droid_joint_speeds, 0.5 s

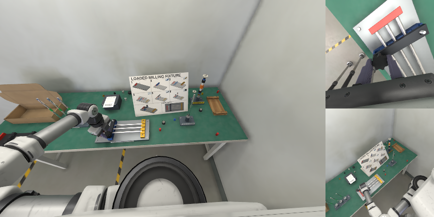R joints -95 101 110 110 86 68 -82, 574 321 87, 0 0 -100, 94 -34 0, 34. Torso joints 668. Base. Head -3 50. Camera 247 -4 695, 64 -3 -77, -5 -100 0

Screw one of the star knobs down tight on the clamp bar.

[-0.02, -0.07, -0.05, 0.00, 0.05, 0.06, 2.08, 1.00, 0.003, 0.000, 0.000, 0.000, 0.00, 0.00]
